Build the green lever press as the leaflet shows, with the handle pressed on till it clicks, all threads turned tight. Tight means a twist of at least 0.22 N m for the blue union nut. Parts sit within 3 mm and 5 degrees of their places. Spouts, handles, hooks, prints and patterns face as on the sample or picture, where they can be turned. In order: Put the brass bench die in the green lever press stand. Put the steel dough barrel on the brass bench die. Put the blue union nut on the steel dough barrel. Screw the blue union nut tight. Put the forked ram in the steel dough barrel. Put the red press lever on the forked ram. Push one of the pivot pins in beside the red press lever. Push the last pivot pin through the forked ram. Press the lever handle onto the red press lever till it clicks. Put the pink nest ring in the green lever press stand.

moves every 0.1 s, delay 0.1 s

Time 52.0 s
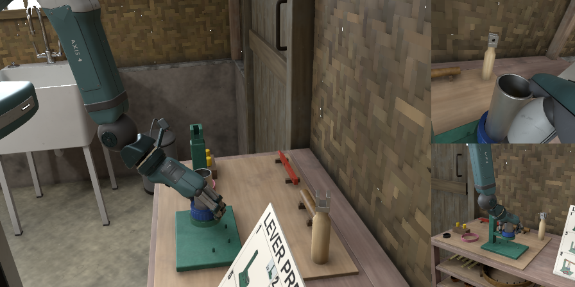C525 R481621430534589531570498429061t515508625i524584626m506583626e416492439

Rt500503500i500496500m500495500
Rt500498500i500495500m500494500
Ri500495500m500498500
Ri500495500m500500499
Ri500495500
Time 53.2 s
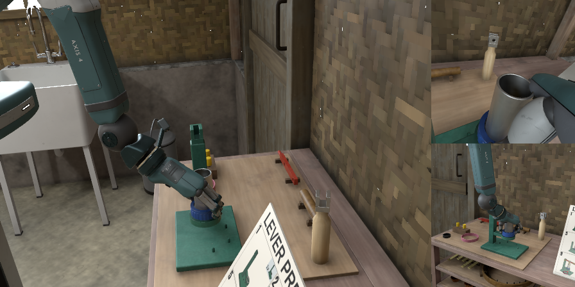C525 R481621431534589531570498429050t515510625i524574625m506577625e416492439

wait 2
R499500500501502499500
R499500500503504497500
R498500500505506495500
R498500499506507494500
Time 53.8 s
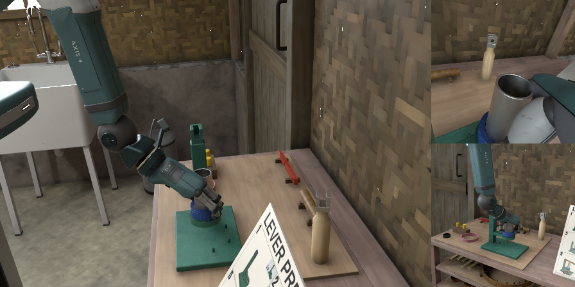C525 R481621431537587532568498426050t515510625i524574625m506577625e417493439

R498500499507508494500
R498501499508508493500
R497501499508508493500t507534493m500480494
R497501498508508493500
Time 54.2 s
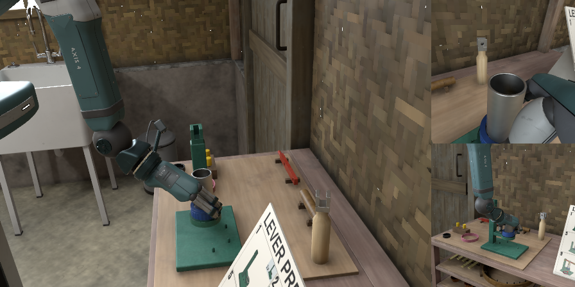C525 R482621431549579536559500419049t511511624i524574626m506578625e418496438

R497501498508508492500t510533493
R497501498508508492500
R498501498507507494500
R498501499505505496500t512533493
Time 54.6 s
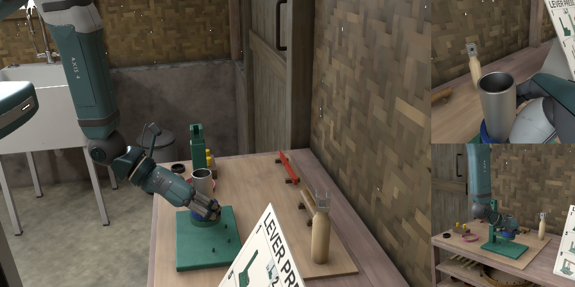C525 R481621431560570538551504414049t510512624i525574626m507578625e420499438

R498500499
R498500499502502499500
Rt514533493i497481495m498479494
hold
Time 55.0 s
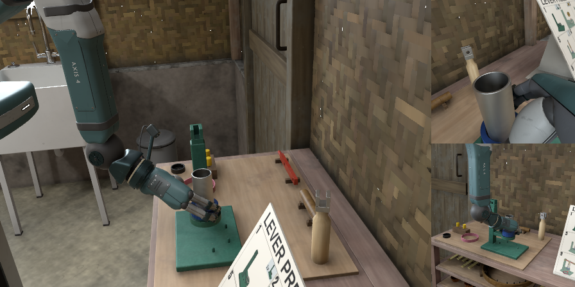C525 R481621431563567539549505413049t510512624i525574626m507578625e421500438

Rt511525496i497486497m498484496
Rt504509500i499495499m500494499
Rt500499500i500501500m501501500
Rt499497500i500503500m501503500
Rt499495500i500505500m500504500
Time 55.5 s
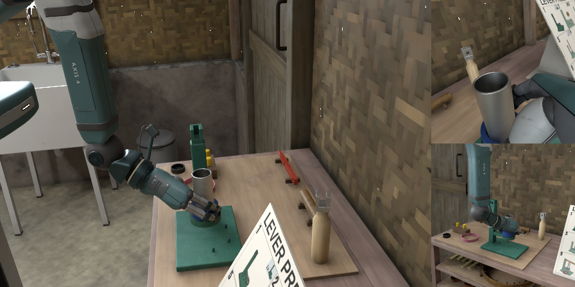C525 R481621431563567539548505413051t511511624i525575626m508580625e421500438

R499500499499499502500t502490500i499515499m499511500
R500499499496497503500t504495500i499516499m499511500
R501498499494495505500t504499500i499509499m499504500
R502499500492492508500t503502500i499500500
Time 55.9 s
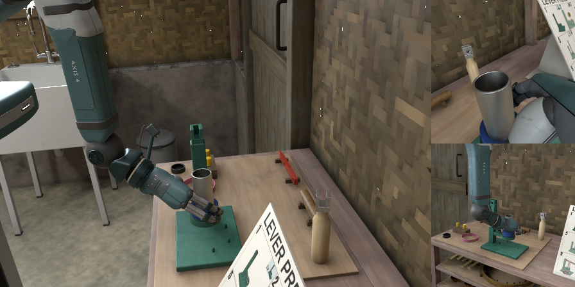C525 R481621431561569538550504413071t512503624i524589625m507590625e420499438

R502499500490490510500i500497500
R501498501490490510500
R501498501491490509500
R502499501491490508500
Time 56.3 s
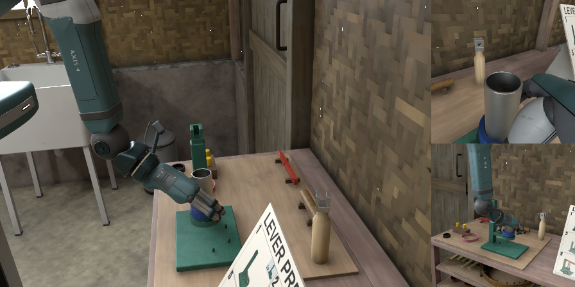C525 R481621431544583535562499422069t515505624i524589625m507589625e417494439

R502499500493492506500
R501499500496495505500
hold
hold
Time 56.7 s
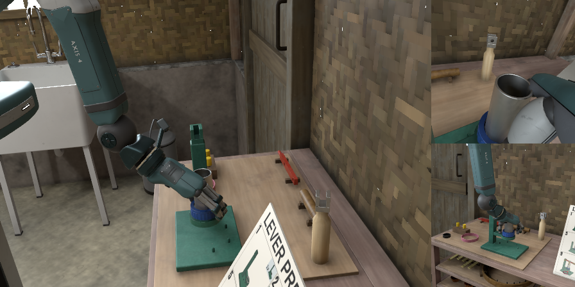C525 R481621430534589531570498429069t515505624i524589625m507589625e416492439

hold
Rt500505500i500494500m500495500
hold
Rt500505500i500494500m500495500
Rt501500500i500495500m500495500
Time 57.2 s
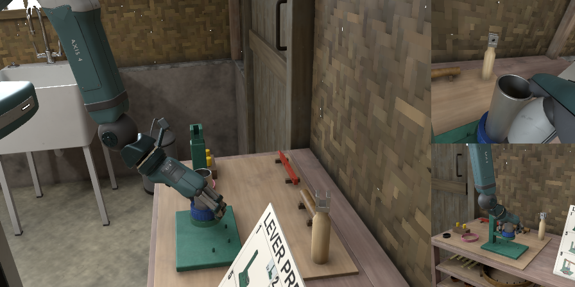C525 R481621430534589531570499429061t515508624i524584625m507585625e416492439

Rt500499500i500494500m500495500
Ri500495500m500495500
Ri500495500m500495500
Ri500495500m500495500
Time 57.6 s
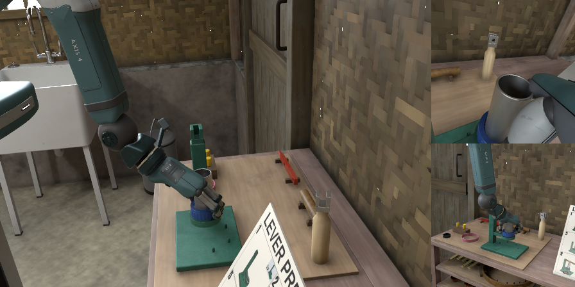C525 R481621430534589531570499429056t515508624i524578625m507580625e416492439

Rm499500500
Rt501513500i499495500m500495499
Rt502526497i499490498m500489497
Rt503536493i498484496m500483495
Rt502534493
Rt502535492i498481496m499481494
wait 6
R499500499
hold
hold
R499500499501501499500
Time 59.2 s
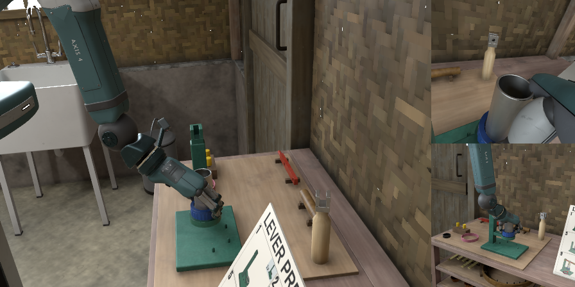C525 R481621431534589531570498429050t515511624i525574625m506577625e416492439

R499500499502503497500
R498500499504506495500
R498501499506508494500
R498501498507508493500
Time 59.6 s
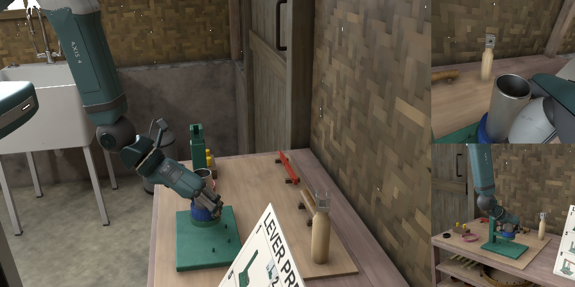C525 R481621431540586533566499425049t513511624i525574626m506577625e417494439

R498501498507508493500t506535492
R498501498507508493500
R497501497508508492500t510535492m499480494
R497502497508509492500
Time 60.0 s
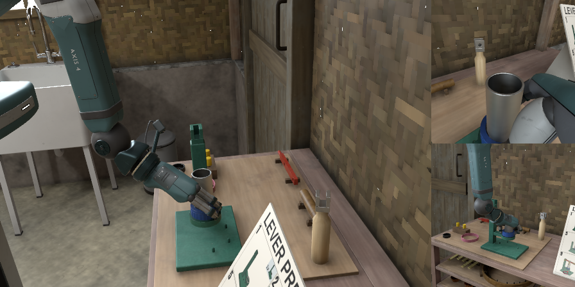C525 R481621431551577537557501418049t509512624i525575626m507579625e419496438

R498502497508508492500t512534493i497481495m499478494
R498501497506506494500
R498501497505505496500t514534493
R499501497503503497500
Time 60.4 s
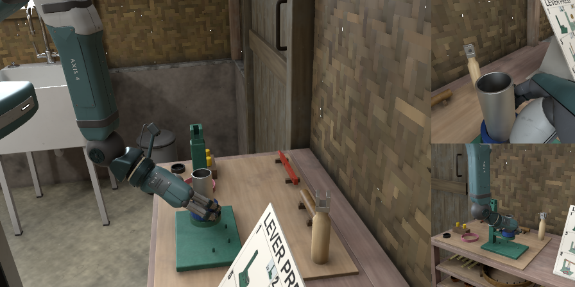C525 R481621431561569539550504414049t508513624i525575626m507579625e420499438

Rt516534493i496480495
hold
Rt517534492
Rt513526496i498484496m498483496
Rt505509500i499495499m499494499
Rt500499500i500501500m500501500
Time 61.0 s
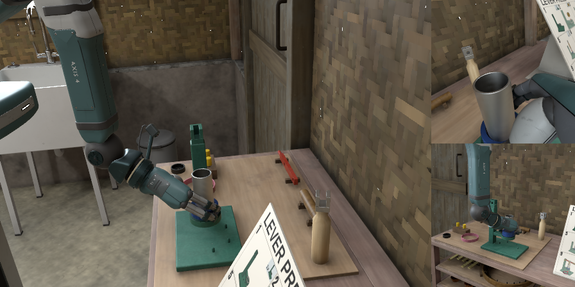C525 R481621431563567539549505413050t509512624i524575626m507579625e421499438

Rt500497500i500503500m501503500
Rt499495500i500505500m501504500
Rt503490500i499516499m500512500
Rt505493500i499513499m499509500
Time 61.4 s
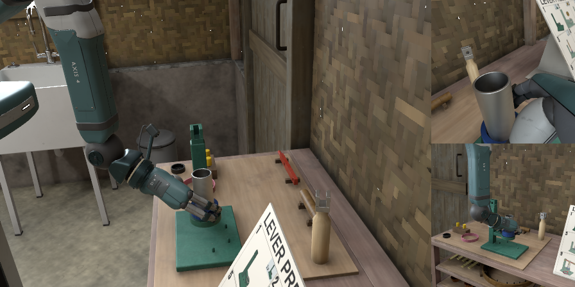C525 R481621431563567539548505413059t508508624i525580626m508584625e421500437

Rt505497500i499507499m499504500
hold
Rt502502500i500499500
hold
hold
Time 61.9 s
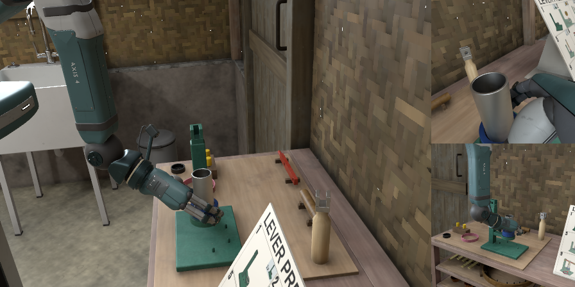C525 R481621430563567539548505412071t514504624i524590625m507590625e421500437

R494497497500501500500t501507501i500489500m500488500
R487495494500502500500
R483492490500503500500i500495500m500495500
R482490488499503501500t500504500i500497500m500497500
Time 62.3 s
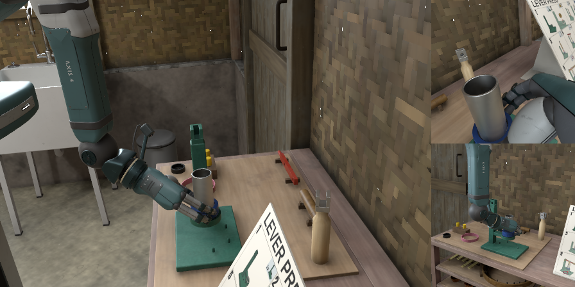C525 R477619428565567537545505411055t515510625i524580625m507580626e419497436

R485489484496501503500
R490488481494499505500t500503500
R496488479492498507500t500499500
R502488478491496508500t500507499i500496500m500496499
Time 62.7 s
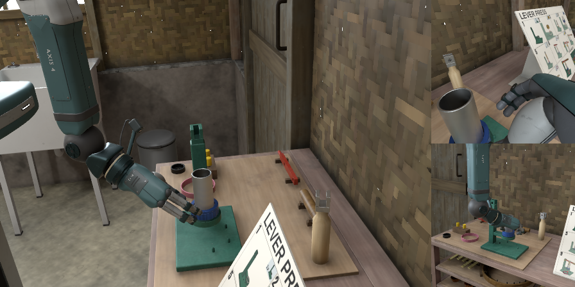C525 R472614420560574531545501411051t515512625i524579625m507578626e413490432

R512488479491494509500t500503500i500499500m500500499
R522488481490492510500t500507499i500497500m500497499
R531488483490489510500t500499500i500502500m500502500
R538489485490488509500t500499500m500502501
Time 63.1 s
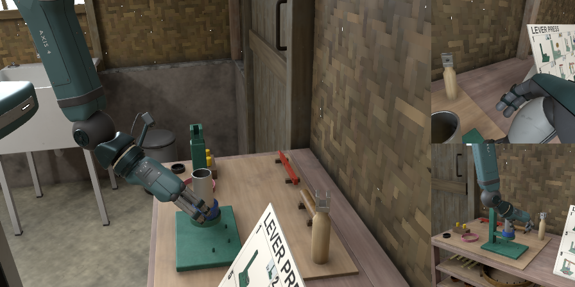C525 R480610411545585526556495418043t515518624i524576625m507576625e409486432

R542490488490487509500
R545490491491487509500
R545490494491487508500
R545489496491486508500
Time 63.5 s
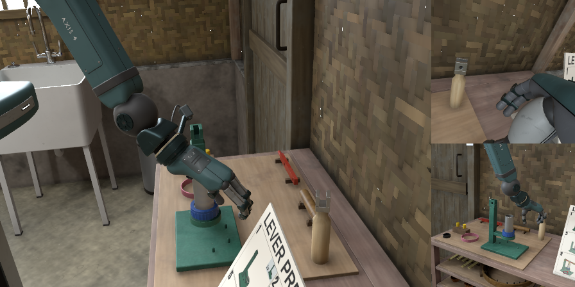C525 R499606408529594520572493431047t515516624i524578625m507579626e412489433

R544489498491486508500
R544488500492486507500
R543488503492486507500
R542487506492485507500
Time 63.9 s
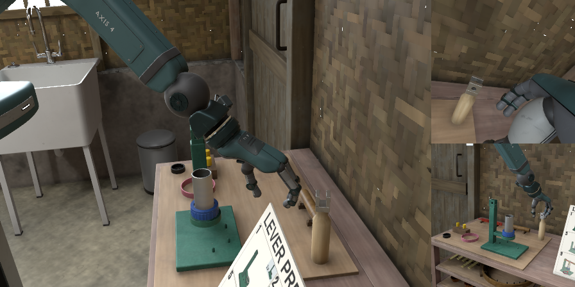C525 R518601408513598512586495449047t515516624i524579625m507579626e418497434

R541486509492485506500
R539486510493486506500
R533489509494488505500
R526494507495490503500
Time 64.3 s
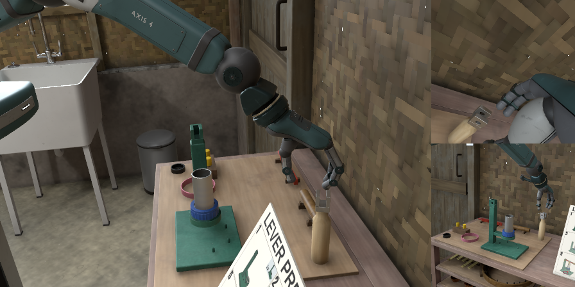C525 R533596411502600503595499469047t515516624i524579625m507579626e425509436

R517500504497494501500
R509506503498497501500
hold
hold
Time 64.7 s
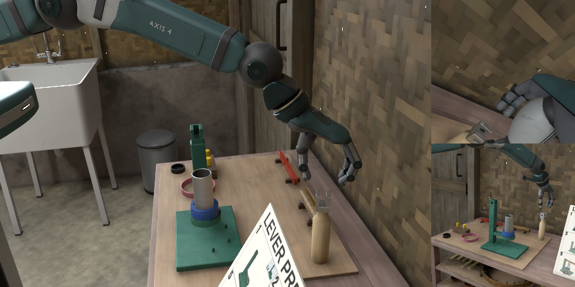C525 R538597413499600500597501476047t515516624i524579625m507579626e428517437

R500500500500500499500
hold
hold
hold
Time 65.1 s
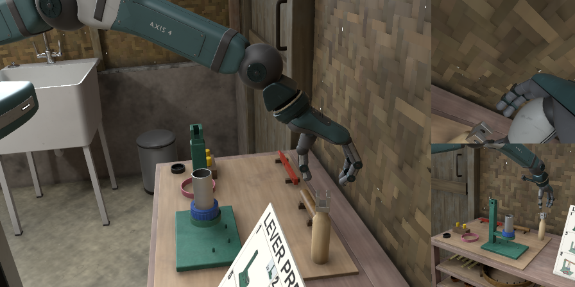C525 R538597413500600500597500476047t515516624i524579625m507579626e428517437

hold
R499507500
R499514499
R500519499
R500519500
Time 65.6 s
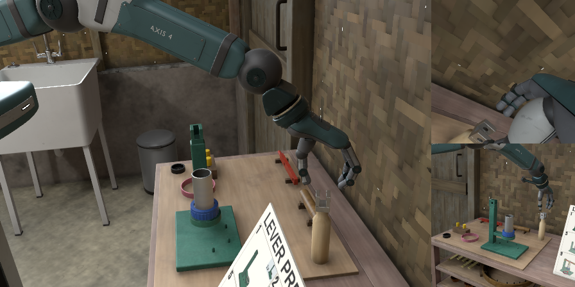C525 R538601412500600500597500475047t515516624i524579625m507579626e429519437

R500518500
R500514500
R500508500
hold
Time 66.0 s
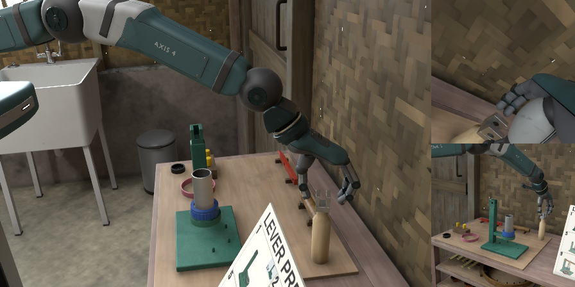C525 R538608413500600500597500475047t515516624i524579625m507579626e429523436

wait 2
R500500500
Rt500505500i500495500m500495500
hold
Rt500505500i500495500m500495500
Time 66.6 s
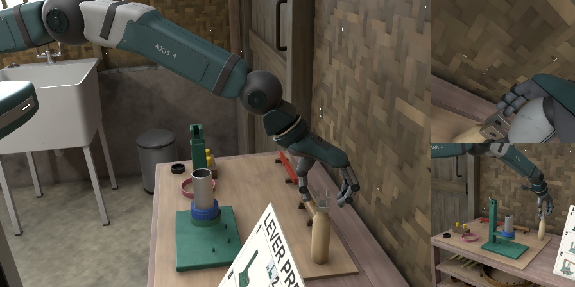C525 R538608413500600500597500475041t515519624i524575625m507575626e429523436

Rt500504500i500495500m500495500
Rt500504500i500495500m500495500
Ri500495500m500494500
Rt500504500i500495500m500494500
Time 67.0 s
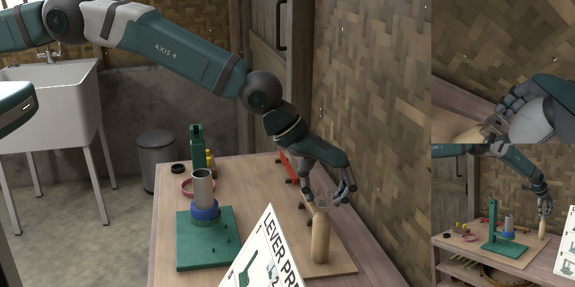C525 R538608413500600500597500475032t515523624i524570625m507570626e429523436

Rt500504500i500495500m500494500
Rt500504500i500495500m500494500
Rt500504500i500495500m500494500
Rt500499500i500495500m500500499
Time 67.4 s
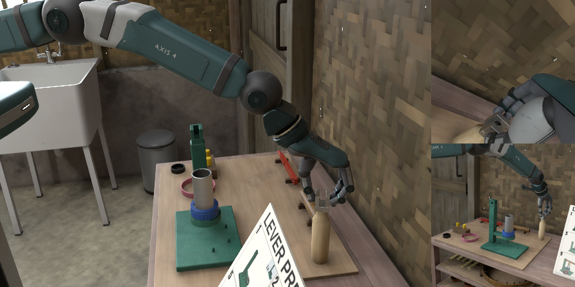C525 R538608413500600500597500475022t515526625i524564626m507563626e429523436

Rt500504499i500499500m500498499
Rt500510498i500498499m500496498
Rt501515496i499496498m499493498
Ri499495498
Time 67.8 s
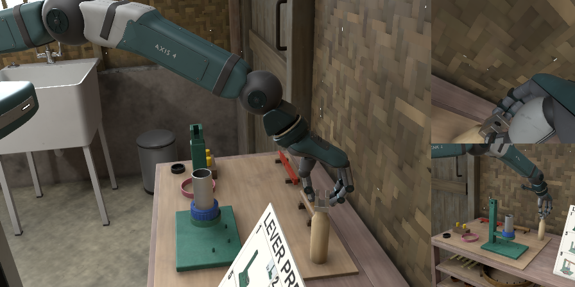C525 R538608413500600500597500475020t515527624i524563625m507563625e429523436

Rt501514496i499493498m499492497
Rt501513497
hold
hold
R500492500
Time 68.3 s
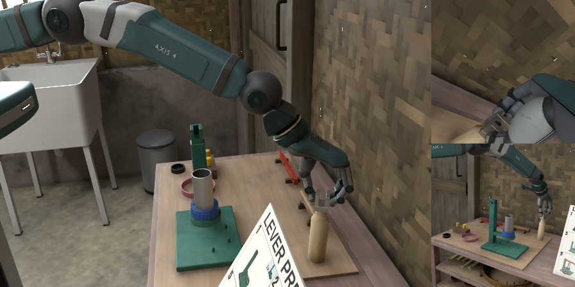C525 R538608413500600500597500475019t516528624i524563625m506562626e429523436

R498483500
R492477502
R485474504
R476469507
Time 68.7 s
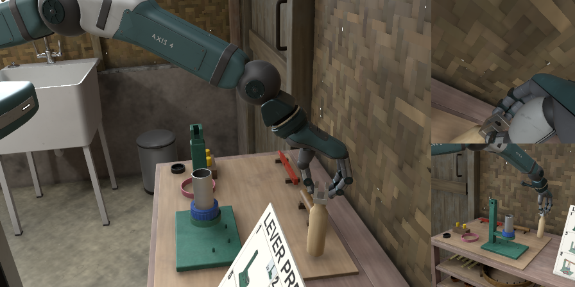C525 R536601413500600500597500475019t516528624i524563625m506562626e427513437

R468466509
R464464511
R463463512
R463463512
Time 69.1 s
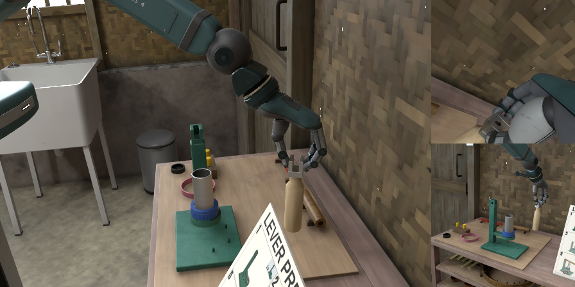C525 R522587417501600500597499475019t516528624i524563625m506562626e415490440

R463463512
R463463513500499501500
R462463513
R461464514
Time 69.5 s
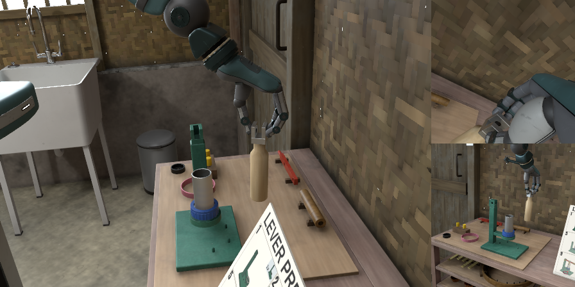C525 R508573421501600500597499476019t516528624i524563625m506562626e404477443

R461467514
R463474514500499501500
R466483513
R472494510
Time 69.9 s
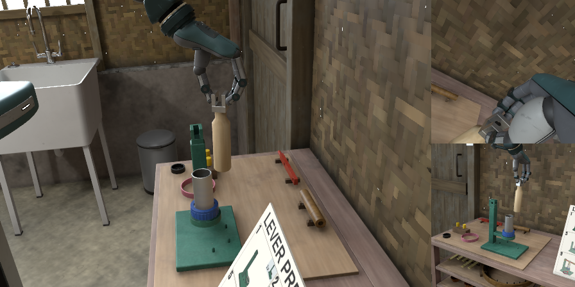C525 R489559428501600499597499477019t516528624i524563625m506562626e383463449

R479502508
R488509505500499501500
R495512502
R499509501
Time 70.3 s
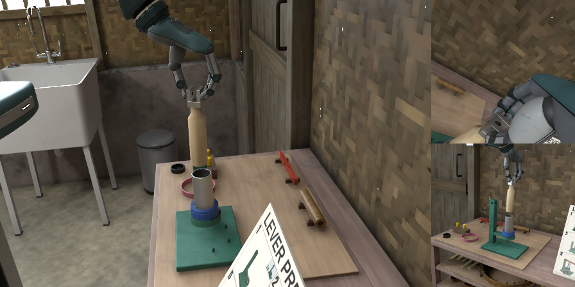C525 R481560430501600499598499478019t516528624i524563625m506562626e379461450

hold
hold
hold
hold
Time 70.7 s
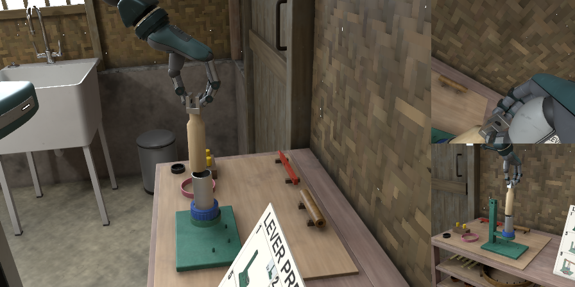C525 R481562430500600499598500478019t516528624i524563625m506562626e379461450

R500502500499500498500
R500505500499499497500
R499509501499499498500
R500512501499499498500
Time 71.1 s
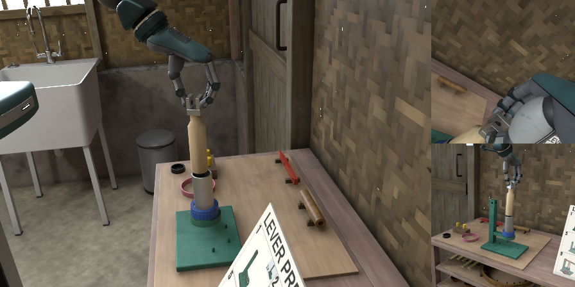C525 R481563430503600498598497479019t516528624i524563625m506562626e380462450

R500515500
R499518500
R499520500
R500521500
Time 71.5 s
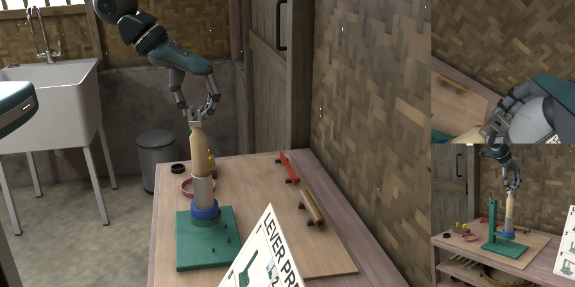C525 R481571431504600498598495480019t516528624i524563625m506562626e384464449

R500521500
R500521500
R500520500
R500518500499499500500
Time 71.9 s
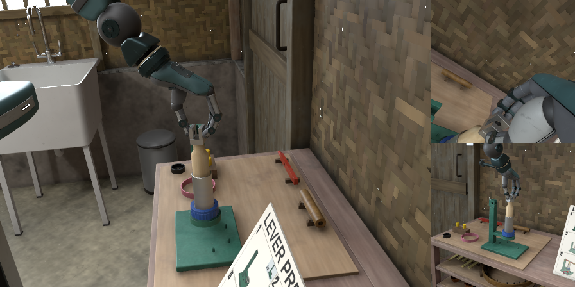C525 R481580431504600498598495480019t516528624i524563625m506562626e390467448

R500513501497496501500
R500507501496494502500
R500504501494491502500
R500505501492489502500
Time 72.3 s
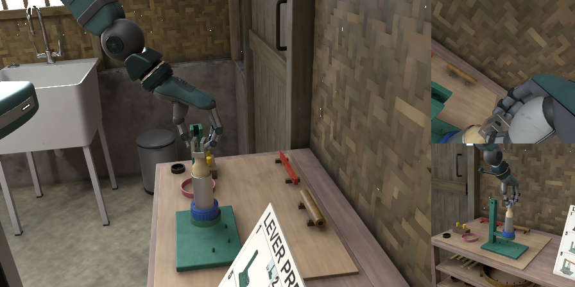C525 R481585431503600493599496486019t516528624i524563625m506562626e393468447

R501504501493490502500t500513497
R501502501494492502500
R500501501495493501500
R499501501495494501500
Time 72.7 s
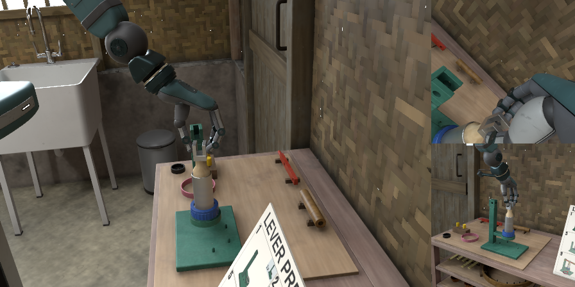C525 R481587431502599483600498501020t516528624i524563625m506562626e394469448

R499501501495494501500
R500501500495494501500
R500500500496495500500
R500500500497496500500
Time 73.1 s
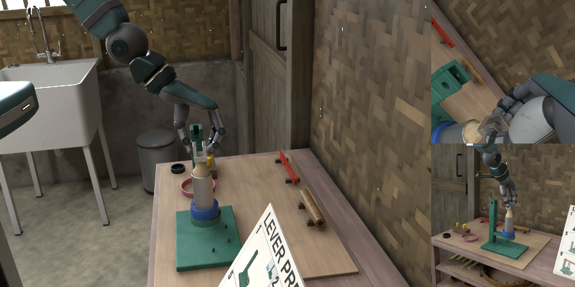C525 R481588431503597477599499510020t516528624i524563625m506562626e394469448

hold
R500500500499499501500
hold
R499499499
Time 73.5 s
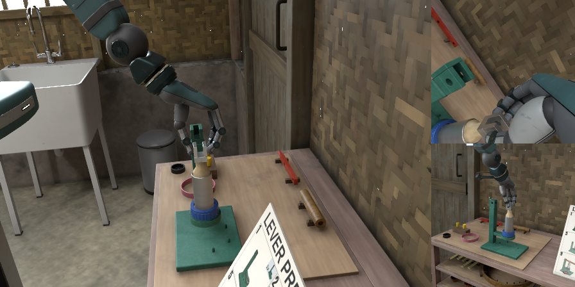C525 R481588431503597475599500513020t515528624i524563625m506562626e395469448

Rt500510497i499495498m500495498
R500500499t500503499i500498499m500498499
R500500499t500499500i500501500m500501500
Rt500497500i500503500m500503500
Rt500496500i500505500m500505500
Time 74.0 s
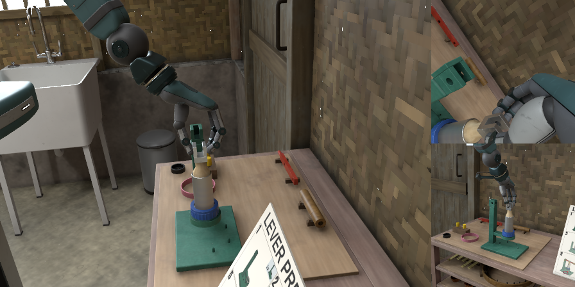C525 R481588431503597475599500513022t515526625i524564625m506563626e395469448

Rt500486499i500516500m500516499
Rt500489500i500513501m500514500
Rt500494500m500509500
Ri500502500
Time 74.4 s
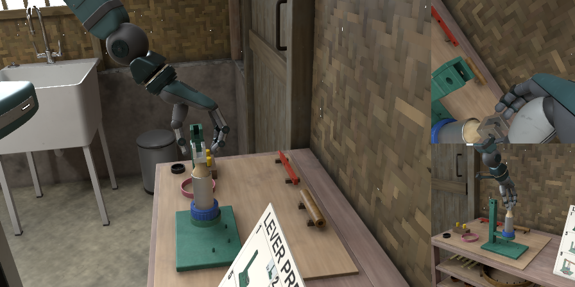C525 R481588431503597475599500513048t515514624i524578626m506578625e394469448

hold
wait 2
R500493500t500506500i500495500m500495500
R500485501
R502481503501500499500i500495500m500495500
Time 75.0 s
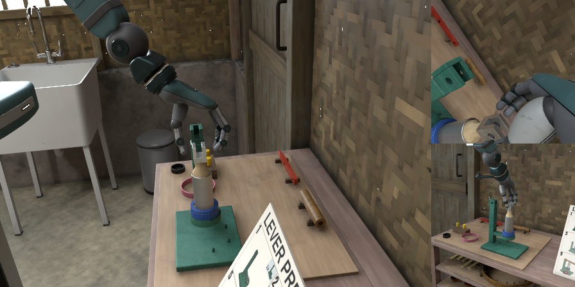C525 R481586431503597475599500513043t515517624i524576625m506576626e392468448

R506481506502501499500t500504500i500495500m500495500
R512487512503501500500t500504500i500495500m500495500
R518495519505501500500t500504500
R524504526506501500500t500501500i500499500
